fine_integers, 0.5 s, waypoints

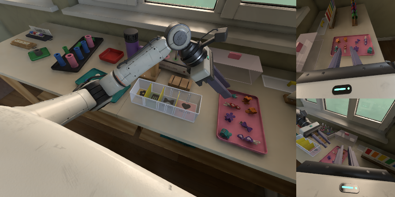R 465 -273 229, 79 45 -43, 50 -87 0, 18. L 522 -85 98, 17 -75 -64, -98 -19 -4, 35. Base. Head 25 52. Camera 138 32 424, 56 27 -78, 43 -90 0
46506,-27331,22858,-23606,-6278,-14977,1800,52228,-8469,9764,18764,-15812,9174,3476,0,0,0,4442,9015

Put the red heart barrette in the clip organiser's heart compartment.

46557,-27298,22852,-23646,-6175,-14988,1800,54610,-14581,7164,18447,-16717,7852,3476,-54,-5,3,4437,9023
